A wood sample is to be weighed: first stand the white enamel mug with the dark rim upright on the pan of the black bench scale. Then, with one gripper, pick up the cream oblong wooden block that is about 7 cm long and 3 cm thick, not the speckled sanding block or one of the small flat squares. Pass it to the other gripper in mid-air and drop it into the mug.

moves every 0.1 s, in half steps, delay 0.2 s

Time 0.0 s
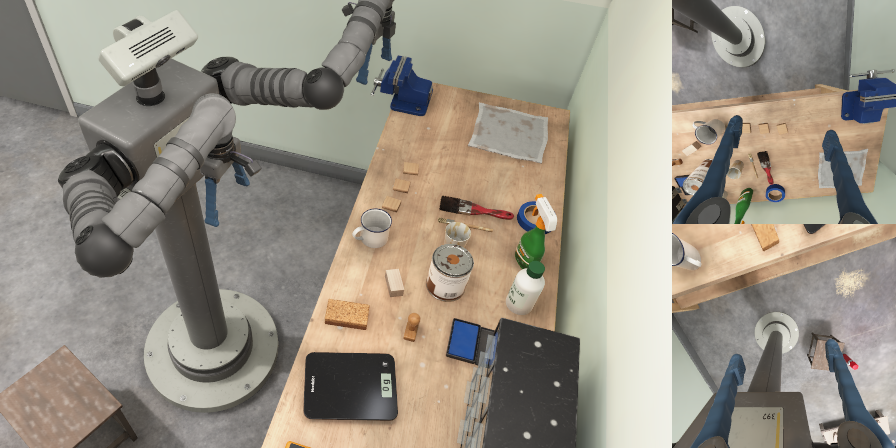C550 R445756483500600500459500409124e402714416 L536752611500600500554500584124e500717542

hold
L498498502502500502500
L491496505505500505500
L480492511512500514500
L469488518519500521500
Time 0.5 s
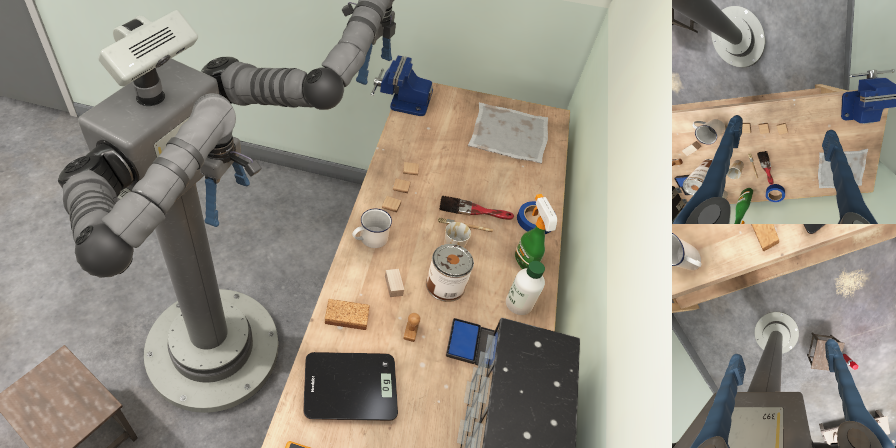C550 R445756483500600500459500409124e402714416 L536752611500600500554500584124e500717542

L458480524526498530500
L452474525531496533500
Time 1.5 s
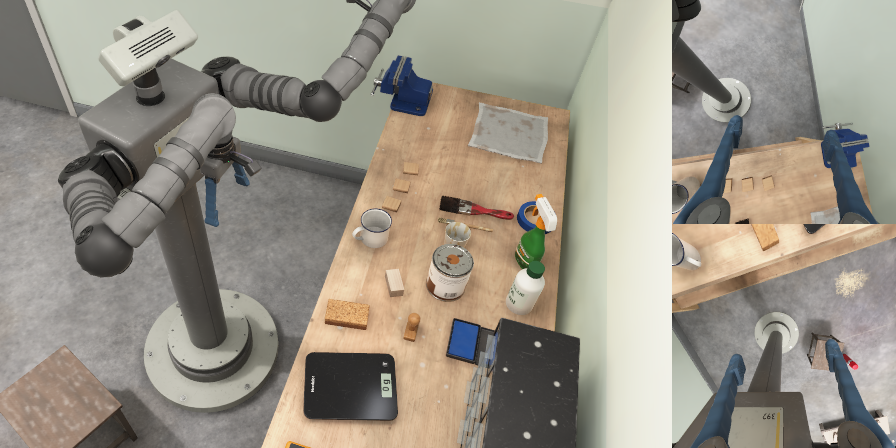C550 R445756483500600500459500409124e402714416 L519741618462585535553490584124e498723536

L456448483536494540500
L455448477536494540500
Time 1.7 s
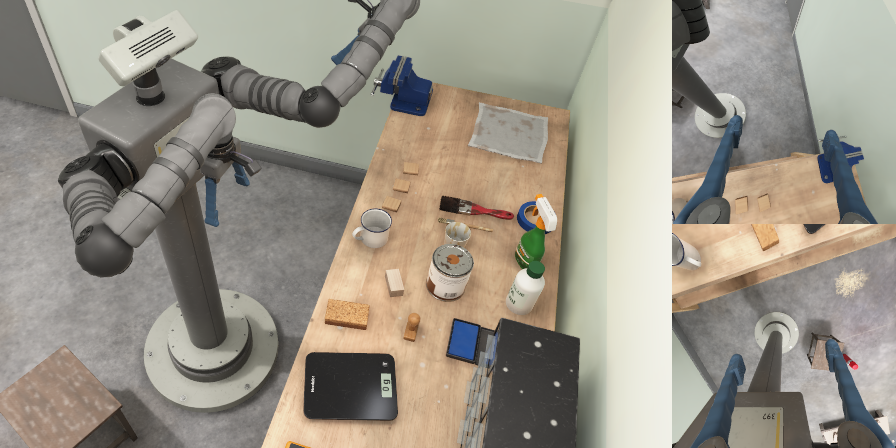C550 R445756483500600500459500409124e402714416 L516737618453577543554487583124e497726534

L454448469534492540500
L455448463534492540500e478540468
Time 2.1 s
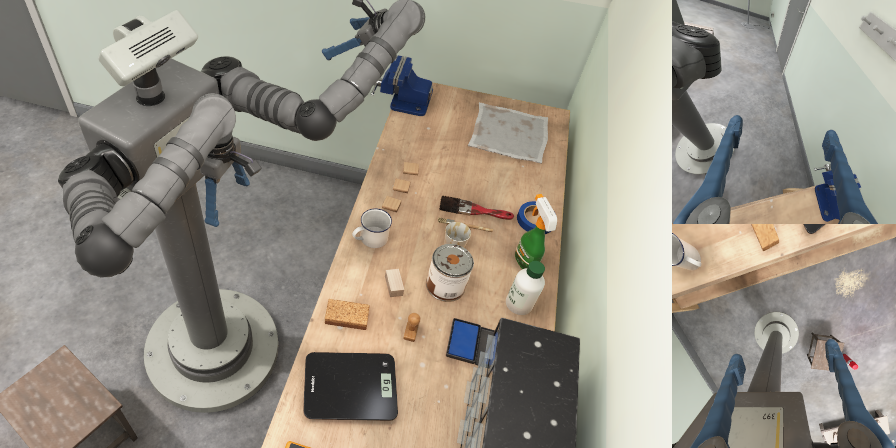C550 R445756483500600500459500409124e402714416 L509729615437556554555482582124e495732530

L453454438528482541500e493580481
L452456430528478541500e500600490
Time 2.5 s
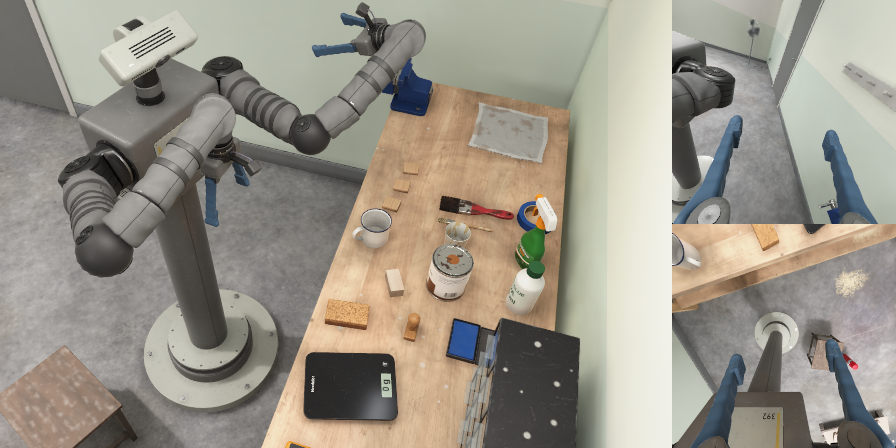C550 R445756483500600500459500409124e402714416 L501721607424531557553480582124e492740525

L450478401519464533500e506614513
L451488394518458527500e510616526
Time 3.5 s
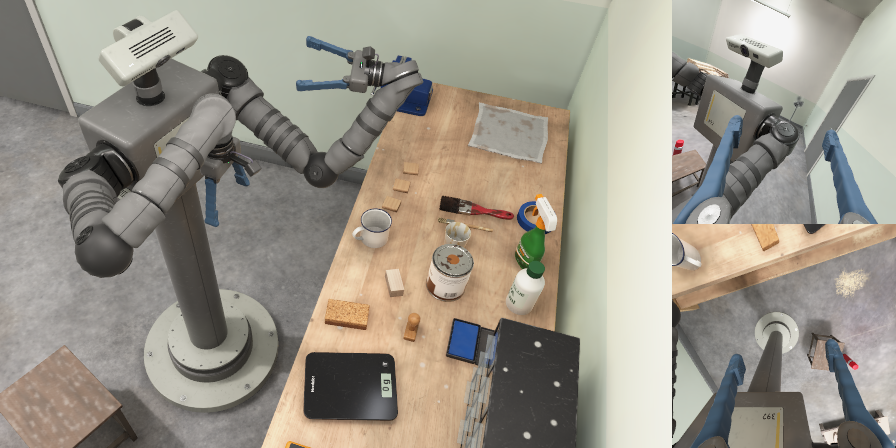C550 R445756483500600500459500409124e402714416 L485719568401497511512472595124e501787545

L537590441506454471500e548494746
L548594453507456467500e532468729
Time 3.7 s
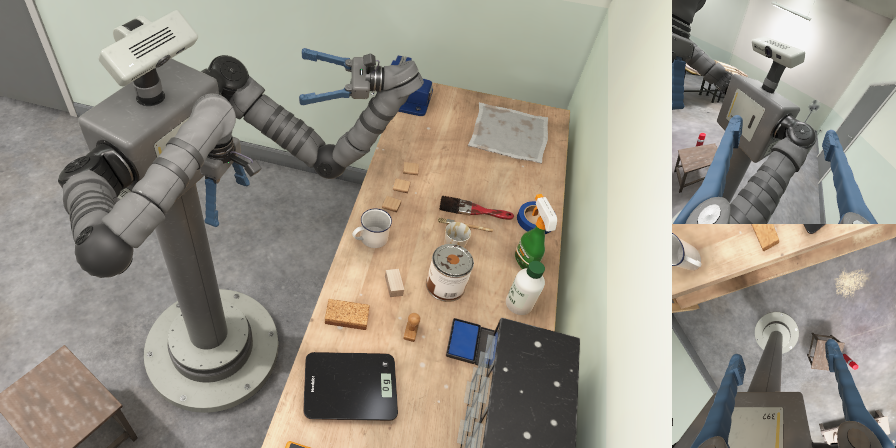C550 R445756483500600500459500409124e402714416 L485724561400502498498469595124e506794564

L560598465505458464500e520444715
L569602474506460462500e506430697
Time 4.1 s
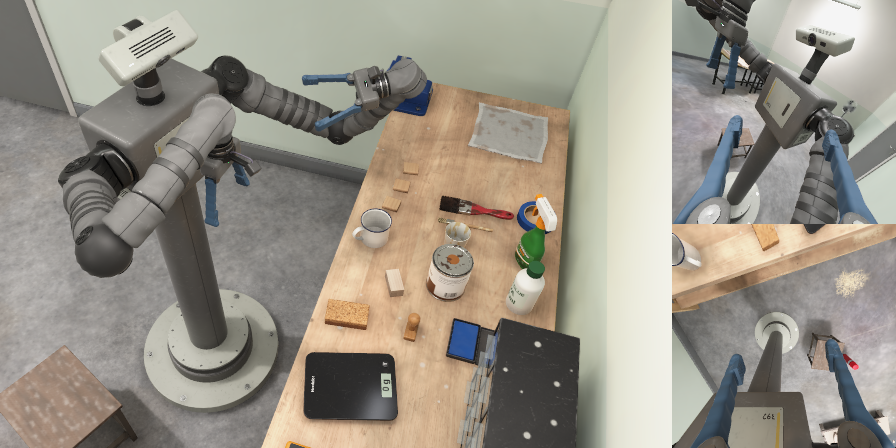C550 R445756483500600500459500409124e402714416 L491739552405519476471468590124e513792600

L597616486506462462500
L601618487506464462500
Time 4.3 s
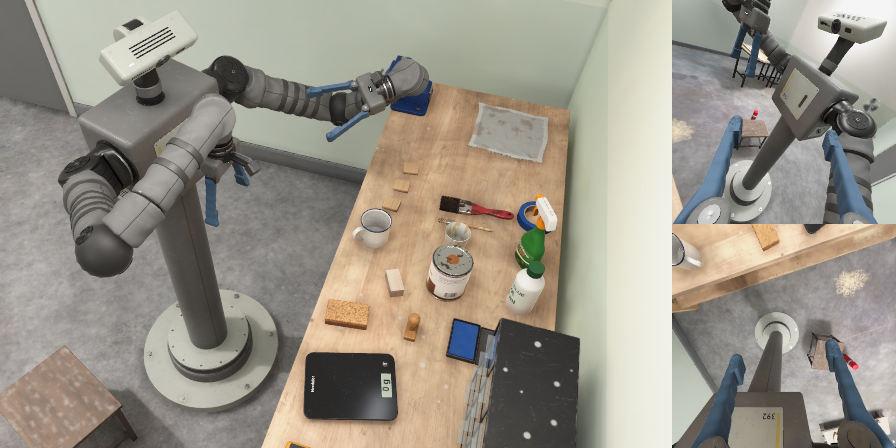C550 R445756483500600500459500409124e402714416 L497747550410528467459471586124e513786614

L602620483505466464500
L600622479505468464500
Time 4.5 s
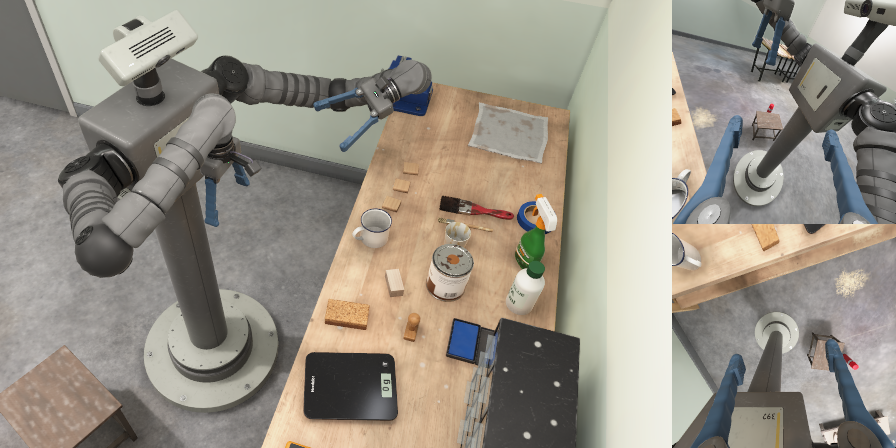C550 R445756483500600500459500409124e402714416 L504756549417537458447474581124e512782623

L599622473507470467500e488516514
L596622468507470469500
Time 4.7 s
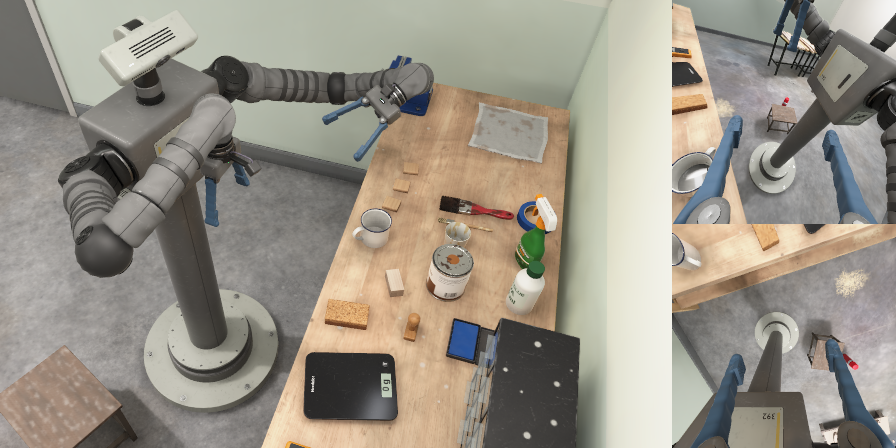C550 R445756483500600500459500409124e402714416 L512765547425545451438478575124e510780628

L593622463508472471500
L591620459508472471500
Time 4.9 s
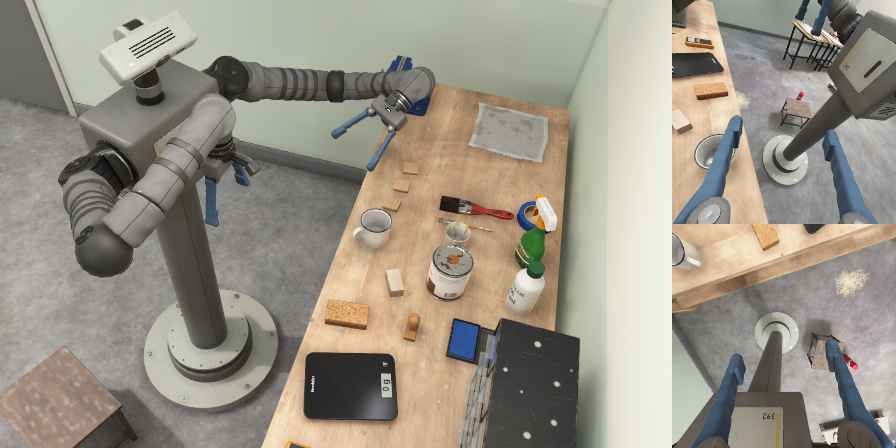C550 R445756483500600500459500409124e402714416 L520775545434552446430483569124e509781630

L587618459508474473500
L583610460508476473500e493536479
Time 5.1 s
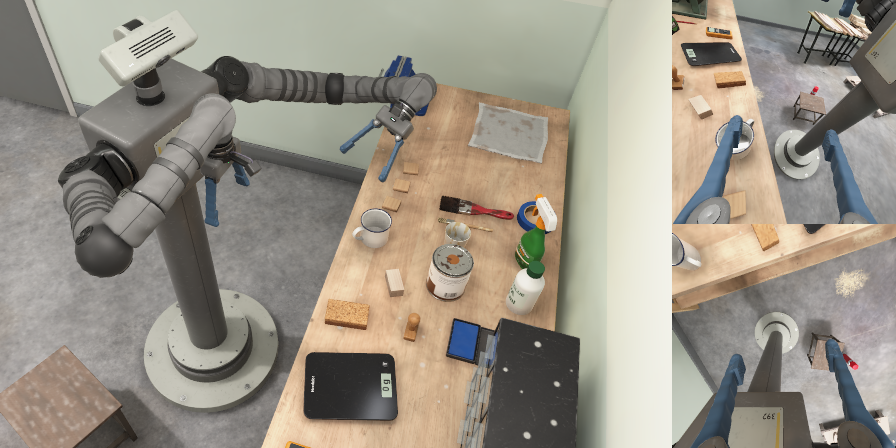C550 R445756483500600500459500409124e402714416 L528784543443558442424488563124e509783629

L569592470508480477500e493532479
L554568478507484481500
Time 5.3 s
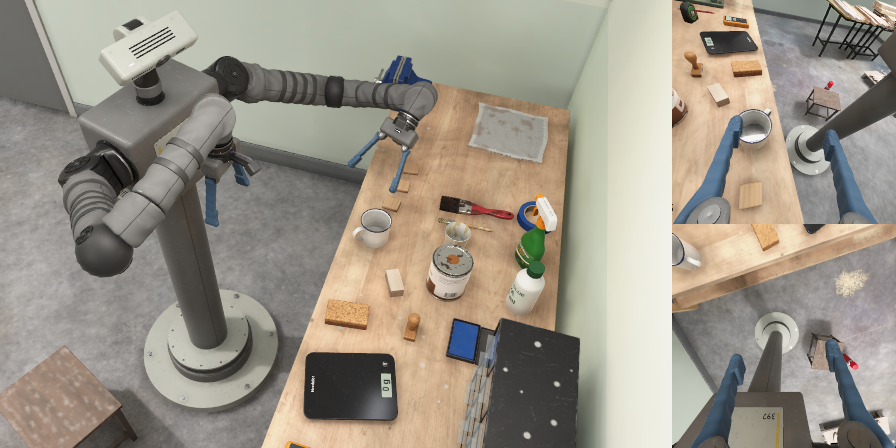C550 R445756483500600500459500409124e402714416 L535794539451563440419492558124e508785628

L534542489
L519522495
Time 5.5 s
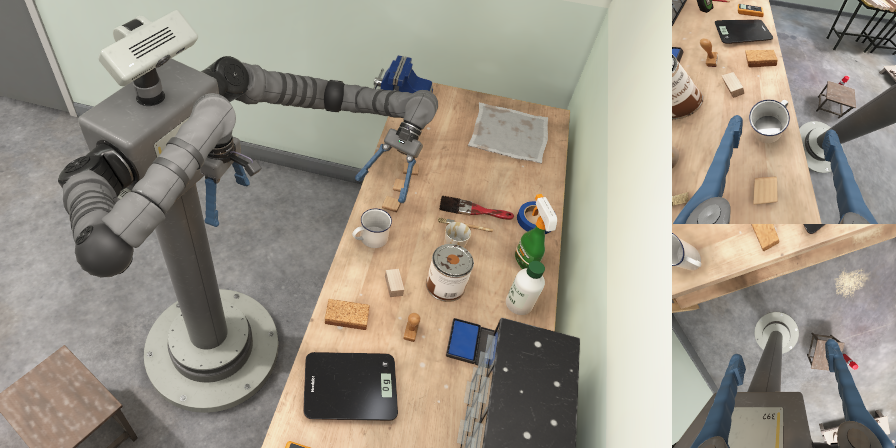C550 R445756483500600500459500409124e402714416 L541802537459567439415496553124e508788626

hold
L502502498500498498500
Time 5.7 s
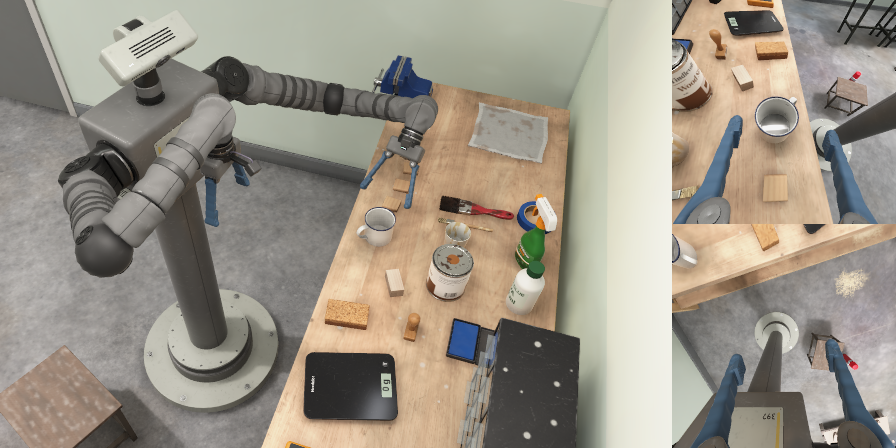C550 R445756483500600500459500409124e402714416 L544806535464570439413499550124e507790625

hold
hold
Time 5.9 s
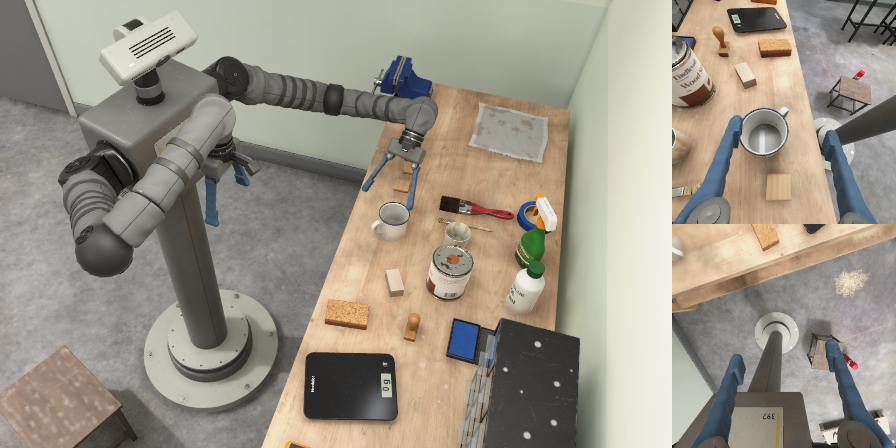C550 R445756483500600500459500409124e402714416 L545807535465571438413500549124e507790625

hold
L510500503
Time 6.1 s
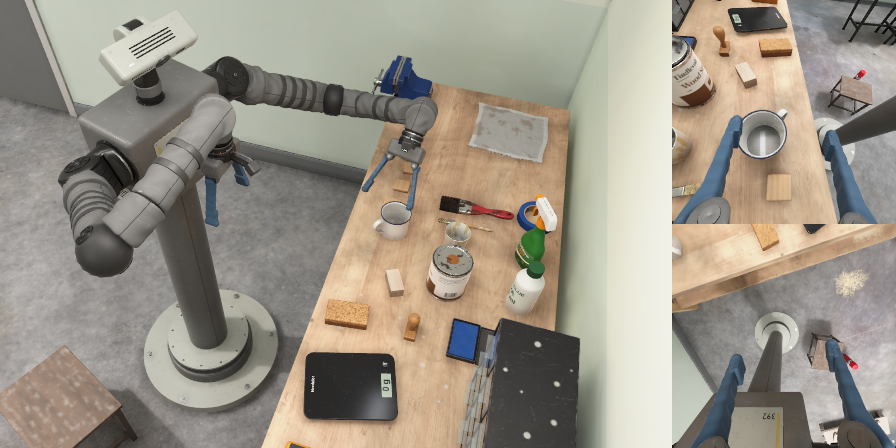C550 R445756483500600500459500409124e402714416 L545808535466571438413500549124e507790625

L521502509502498498500
L542504516507498497500
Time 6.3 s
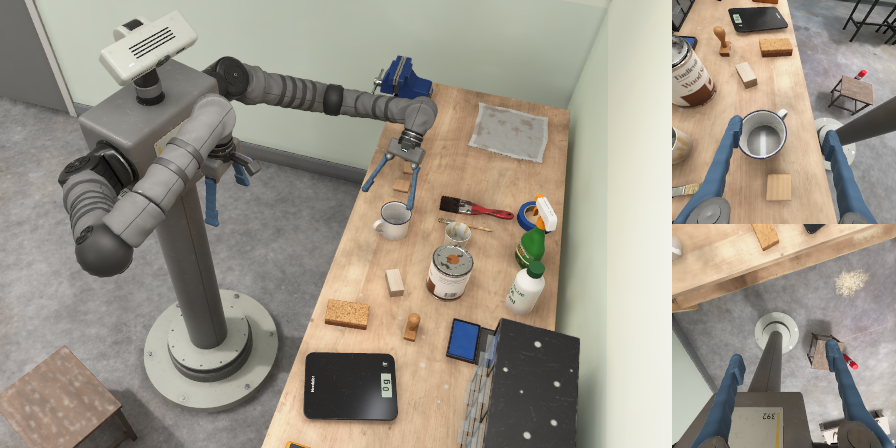C550 R445756483500600500459500409124e402714416 L545807535466571438413500549124e507790625

L558506519509496495500
L556514515511496496500
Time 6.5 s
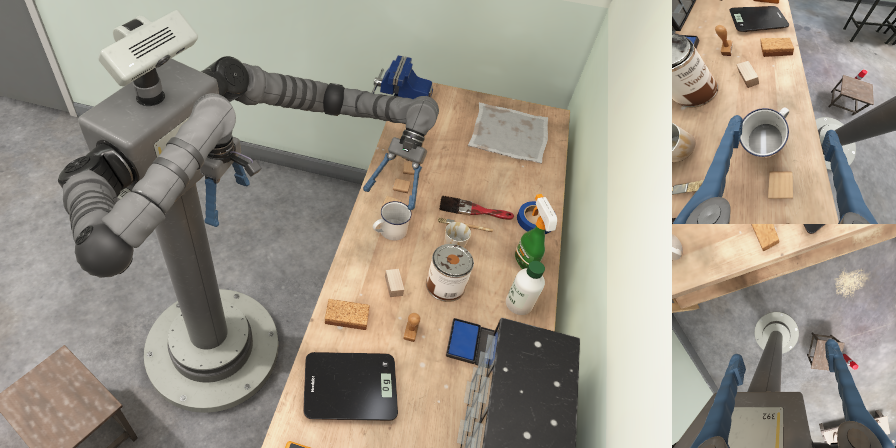C550 R445756483500600500459500409124e402714416 L547808536466571438412500548124e508790625

L544526503509496495500
L519544483509496495500
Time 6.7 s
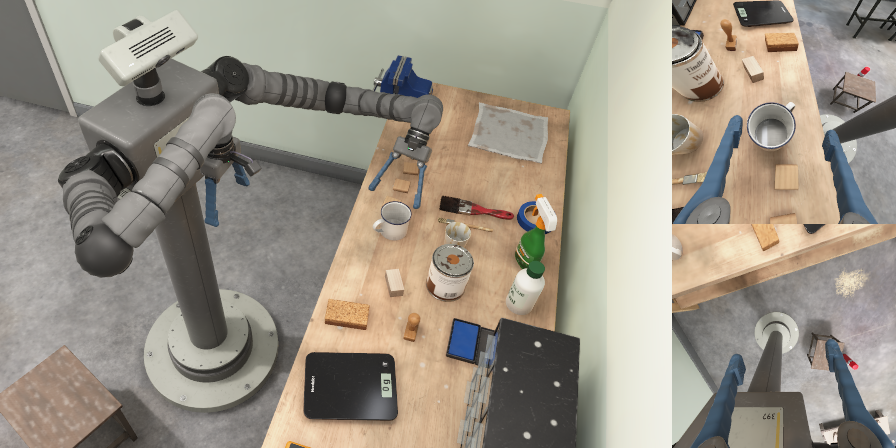C550 R445756483500600500459500409124e402714416 L552808537468573440412500547124e509787624

L497560463
L483568453
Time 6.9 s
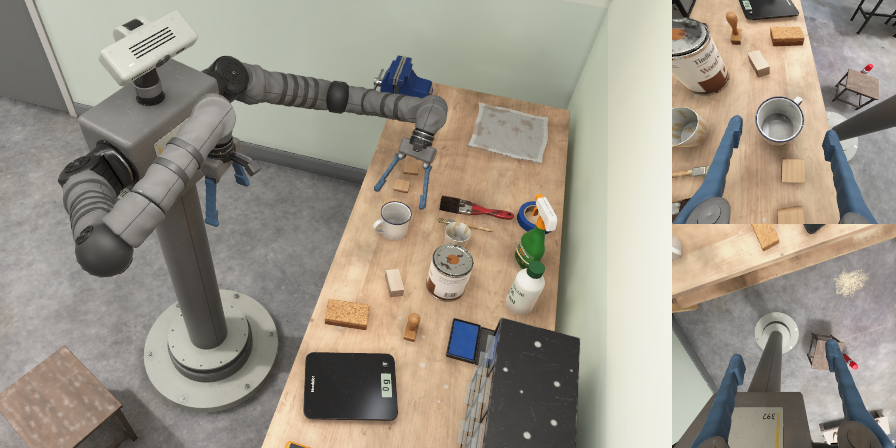C550 R445756483500600500459500409124e402714416 L555810538469575442411500547124e510785623

L479566452e486548476
L480554461
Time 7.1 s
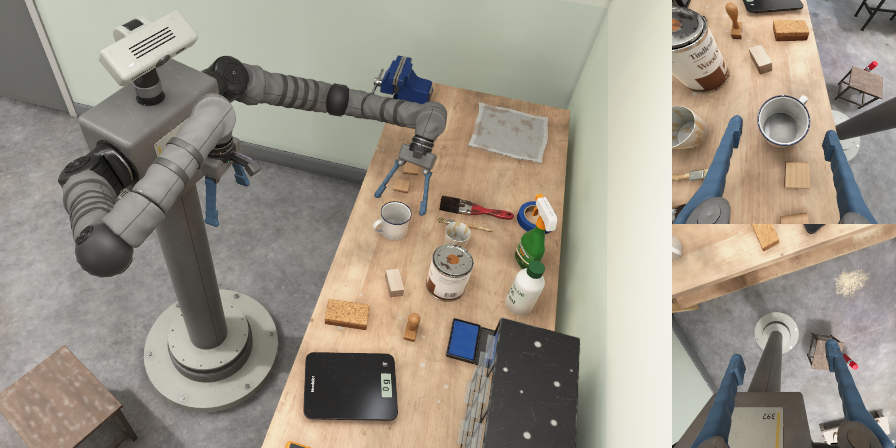C550 R445756483500600500459500409124e402714416 L555815535470576443411499546124e511787621

L484540471
L491524482
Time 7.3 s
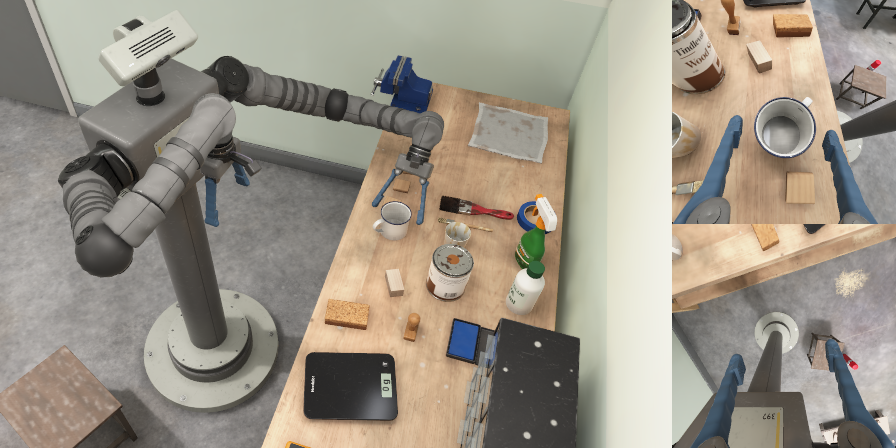C550 R445756483500600500459500409124e402714416 L553820531470576443411500546124e510790619

hold
hold
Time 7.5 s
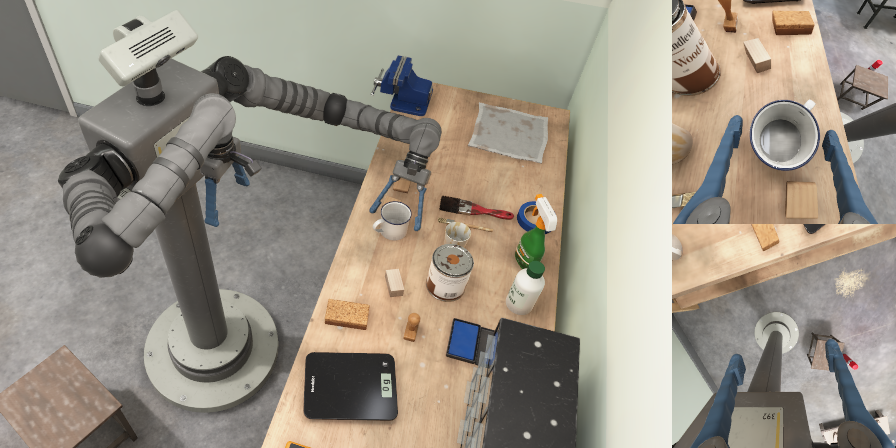C550 R445756483500600500459500409124e402714416 L552823529470576443411500546124e509793617

L498500500500500500460
L500500500500500500460
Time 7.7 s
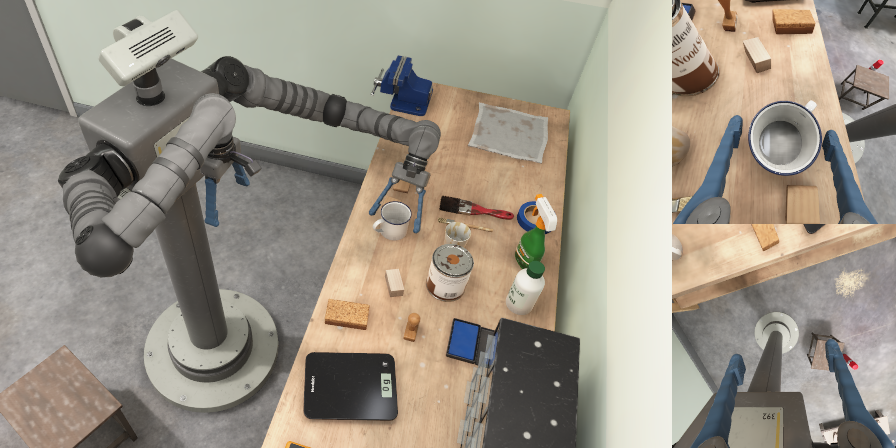C550 R445756483500600500459500409124e402714416 L552824528470576443411500546124e508794617

L500500500500500500460
hold
L500500500500500500460
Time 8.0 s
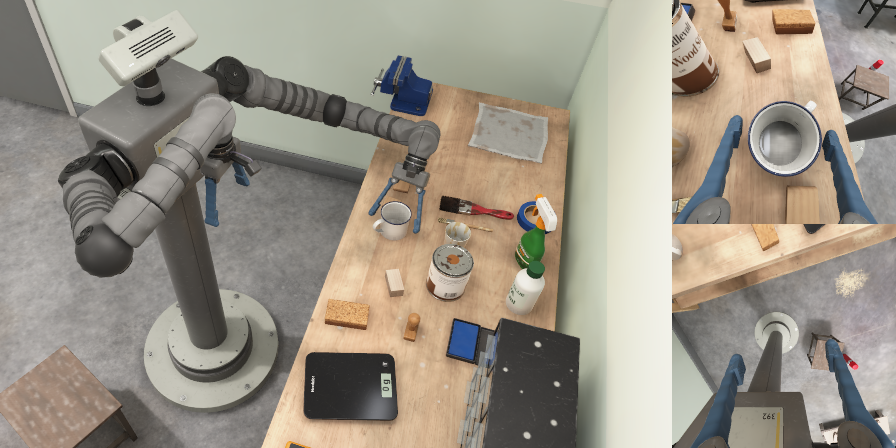C550 R445756483500600500459500409124e402714416 L552824528470577443411500546124e508794617

L500500500500500500460
L500500500500500500490
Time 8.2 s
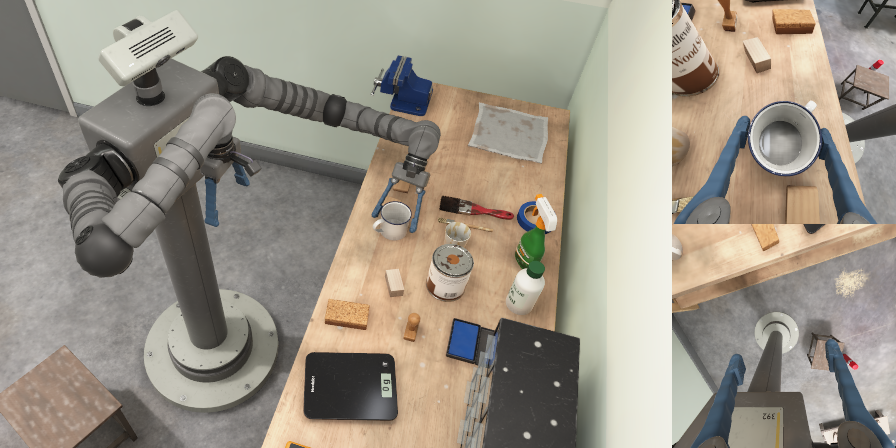C550 R445756483500600500459500409124e402714416 L552824528470577443411500546089e508794617

L500500500500500500490
L500500500500500500490
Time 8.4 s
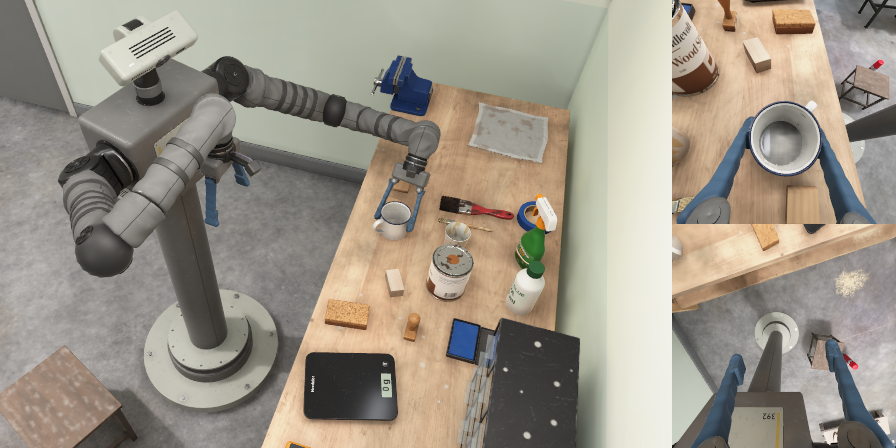C550 R445756483500600500459500409124e402714416 L552824528471577443411500546084e508794617

hold
hold
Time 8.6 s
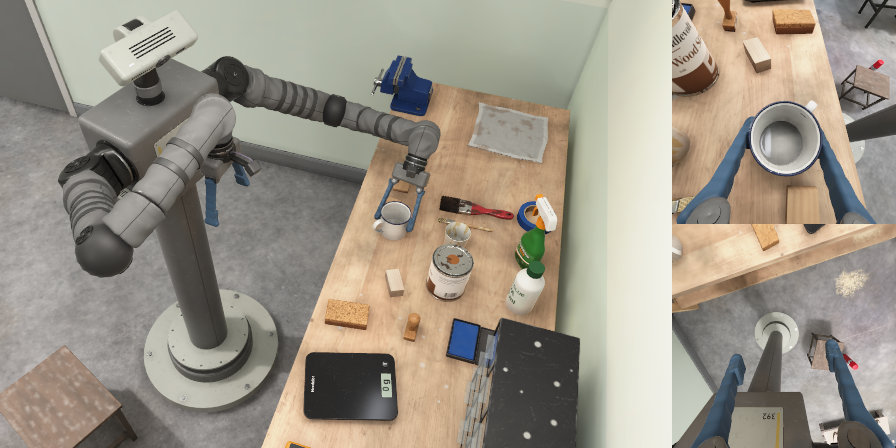C550 R445756483500600500459500409124e402714416 L552824528471577443411500546083e508794617

hold
hold
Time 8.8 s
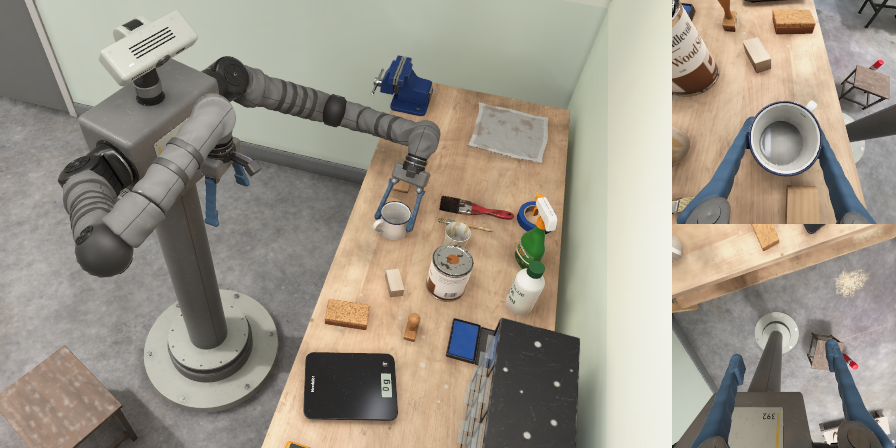C550 R445756483500600500459500409124e402714416 L552824528471576443411500546082e508794617

hold
L499488496
L496474487
L489452464500498500500
L481438438500494500500
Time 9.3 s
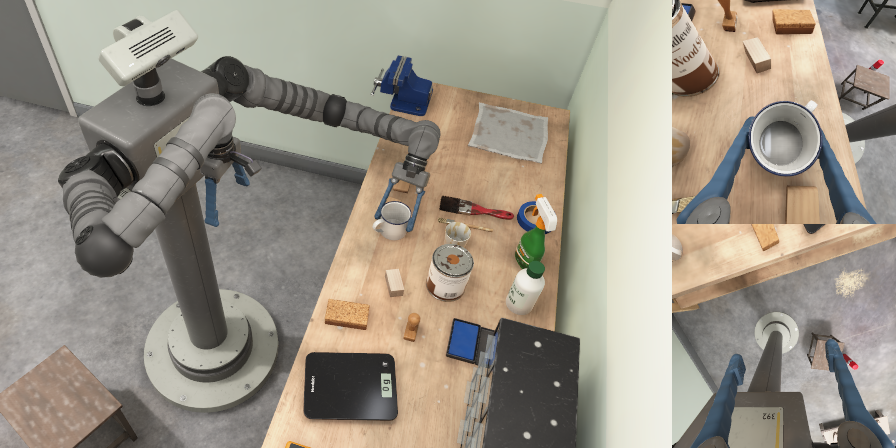C550 R445756483500600500459500409124e402714416 L552824528471577443411500545082e508794617

L471436409500488500500
L465444385500482500500e509514429
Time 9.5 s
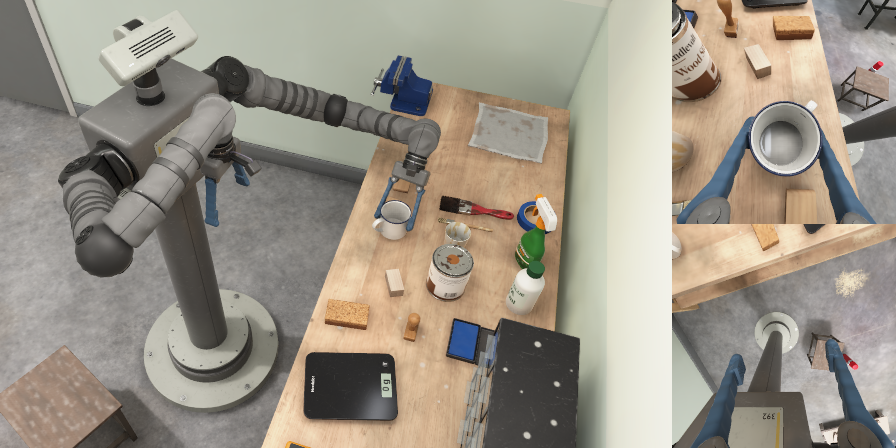C550 R445756483500600500459500409124e402714416 L551820525471577443411500545082e509793616

L461458369500480500500e503524413
L459472358498478500500e497530402
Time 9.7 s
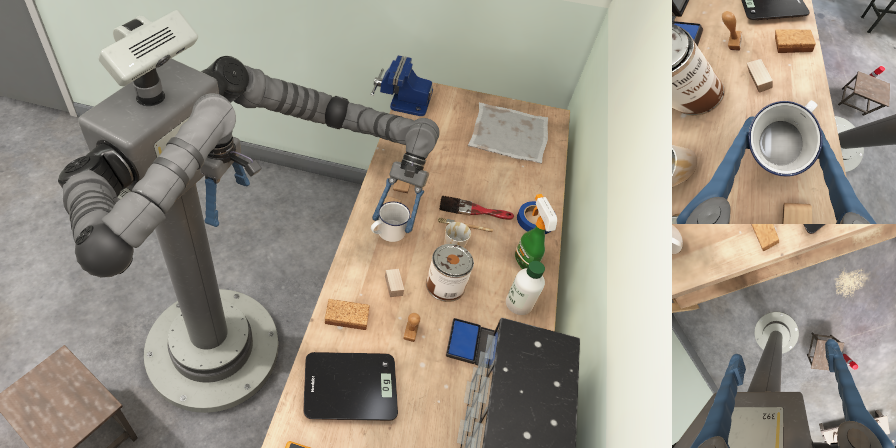C550 R445756483500600500459500409124e402714416 L549815518473577442409500542082e510792613

L457484356498476500500e493528400
L455494354498476500500e487528397
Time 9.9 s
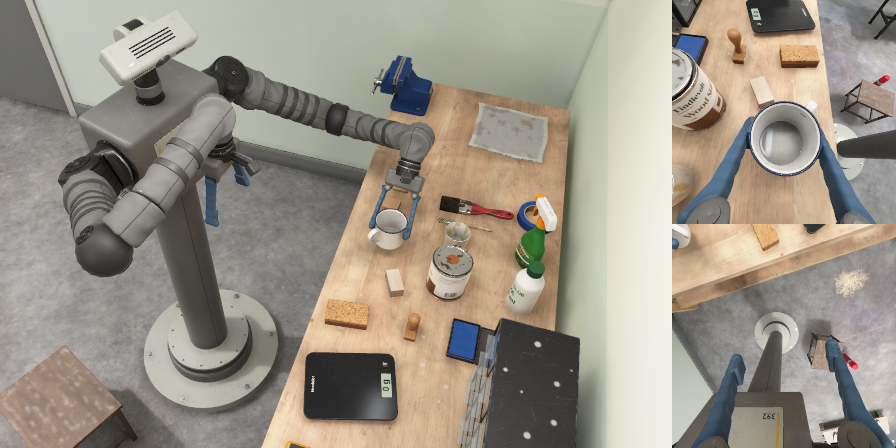C550 R445756483500600500459500409124e402714416 L546812507476577441407499537082e511794606

L455496354498476500500
L457498354498476500500e489508399
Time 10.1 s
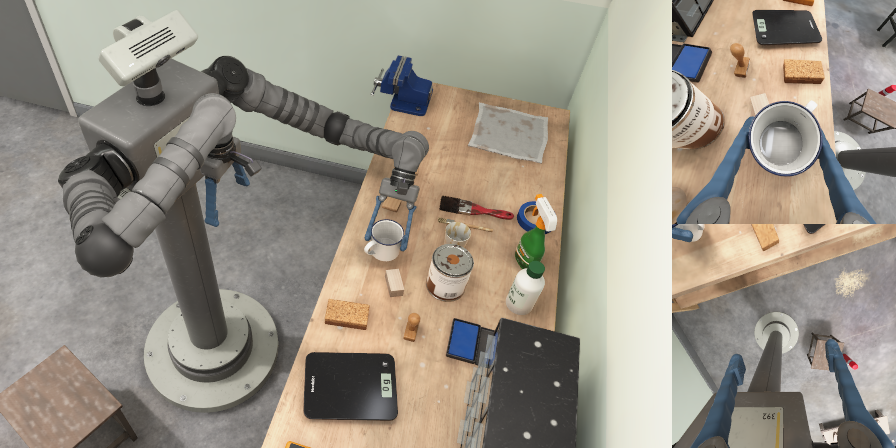C550 R445756483500600500459500409124e402714416 L542811496480577439405499531082e511796598

L457498354500476498500e494492406
L455498354500476498500e501476413
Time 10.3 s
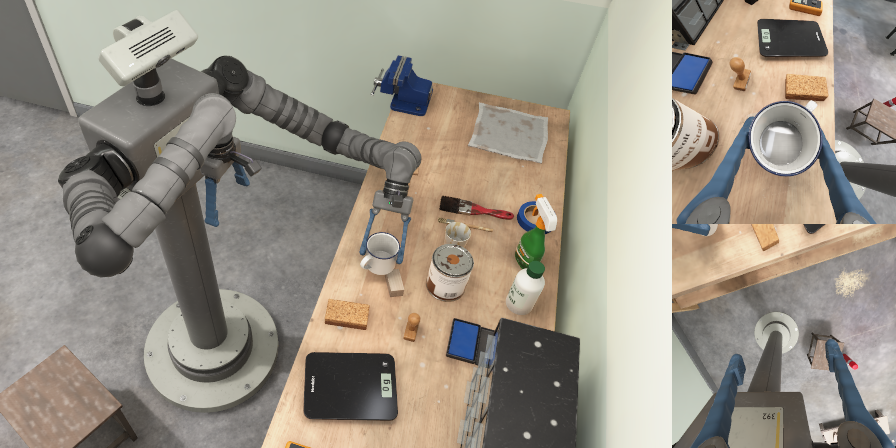C550 R445756483500600500459500409124e402714416 L539811484484577438403500525082e510798590

L455498354498476498500e499468411
L455498354498476500500e499460411
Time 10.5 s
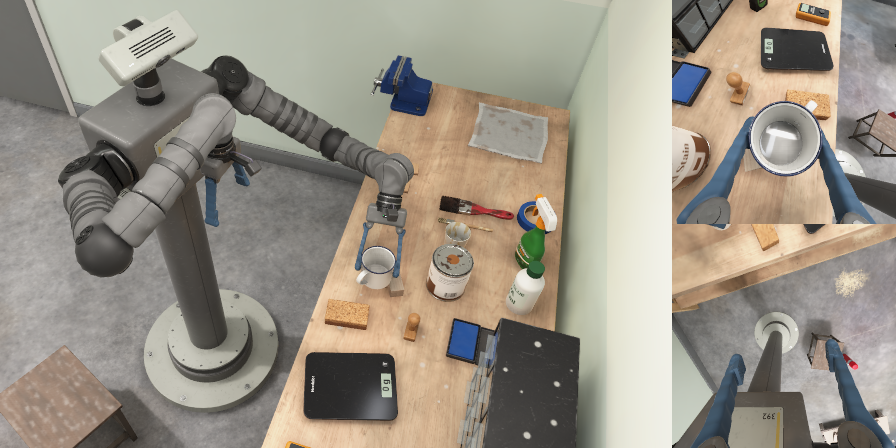C550 R445756483500600500459500409124e402714416 L535811470489577437401500517082e509797578

L457500356498476500500e496454406
L457500356498476500500e491448401
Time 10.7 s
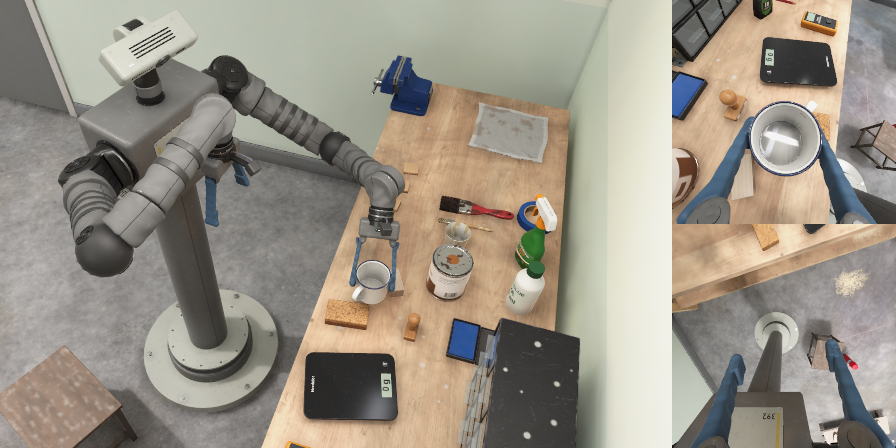C550 R445756483500600500459500409124e402714416 L532811461492577437401500512082e509795575

L457500356498476500500e482448394
L457502356498476500500e474440389
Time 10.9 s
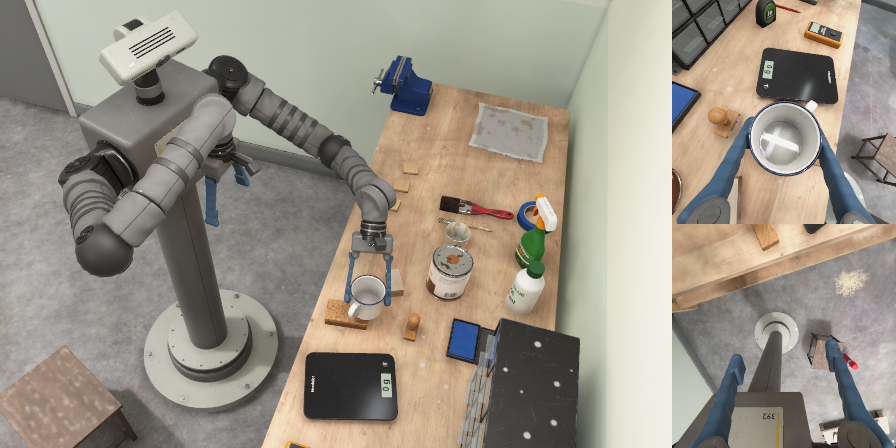C550 R445756483500600500459500409124e402714416 L529811449496577436400500506082e509792567

L457506356500476500500e465436383
L459512358500476498500e454432380
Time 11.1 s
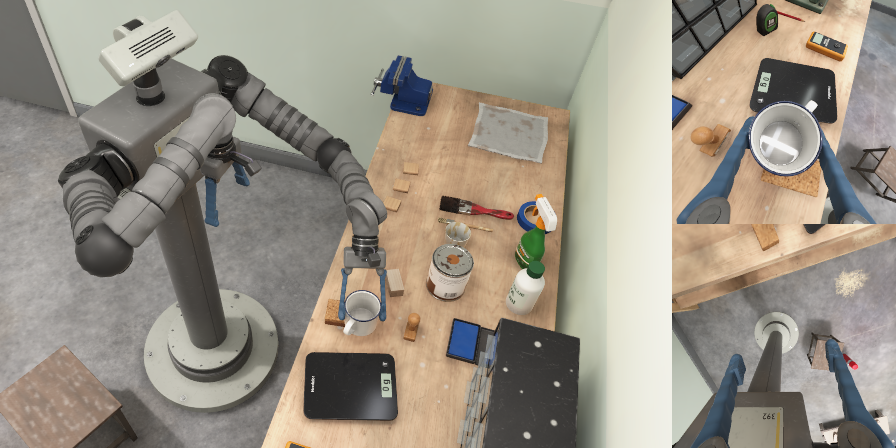C550 R445756483500600500459500409124e402714416 L525811438500577436400499499082e508788559

L462516365500476498500e439440382
L466520378498476498500e430446388
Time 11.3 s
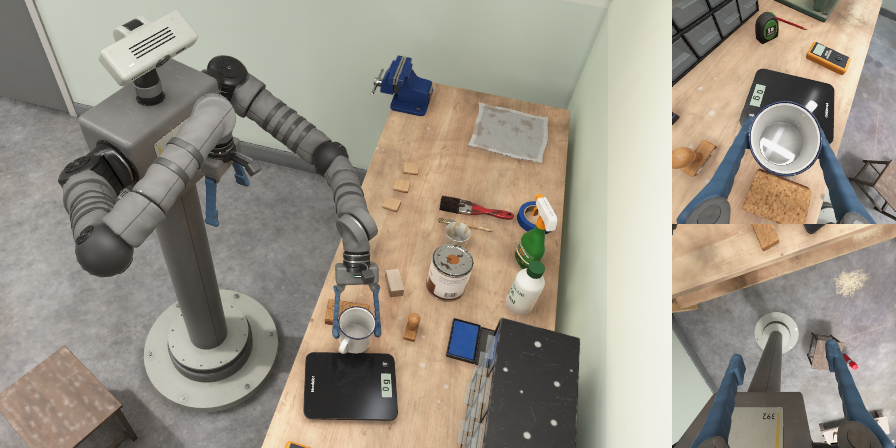C550 R445756483500600500459500409124e402714416 L522811426504577436400499493082e506783550

L474520403498480498500e437454410
L482518433498484498500e451462436
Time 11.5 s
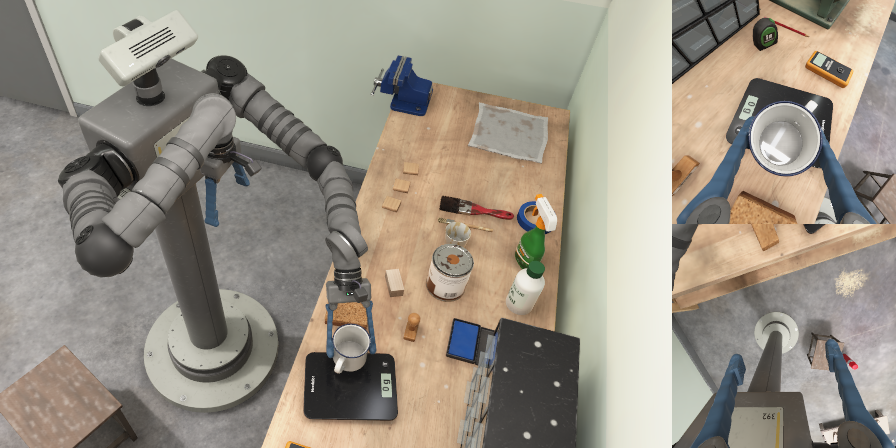C550 R445756483500600500459500409124e402714416 L518812415508577437401499487082e501778540

L492512462
L498506484500494500500
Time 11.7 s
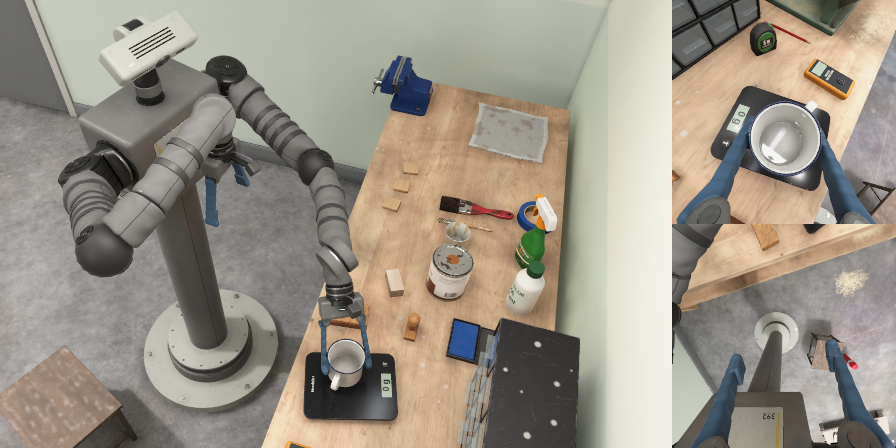C550 R445756483500600500459500409124e402714416 L516814407512577437402500481082e496774532

hold
hold
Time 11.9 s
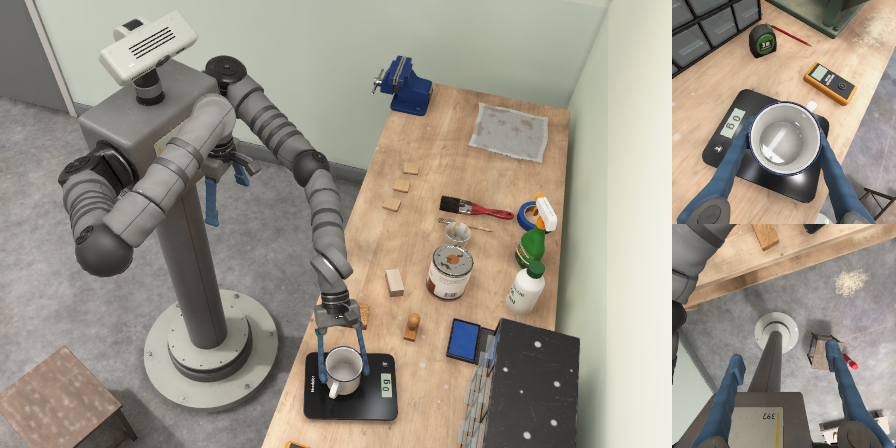C550 R445756483500600500459500409124e402714416 L515815404514577437402500478082e493771528

hold
hold
